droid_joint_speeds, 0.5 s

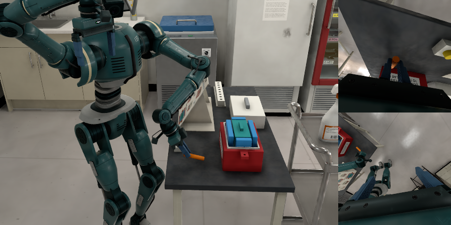R joints -6 132 36 93 -44 109 -153, 345 -335 571, 0 0 -100, 0 -100 0, 110. L joints 76 2 -116 91 -128 87 -43, 429 17 62, 41 30 -86, -59 81 0, 17. Torso joints 461. Base. Camera 1134 -951 880, -57 68 -46, 78 63 -2

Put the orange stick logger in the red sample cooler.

[0.00, 0.00, 0.00, 0.00, 0.00, 0.00, 0.00, 0.00, 0.03, 0.29, 0.34, -0.07, 0.57, -0.30, -0.58, 0.91, 0.000, 0.000, 0.000, 0.000]
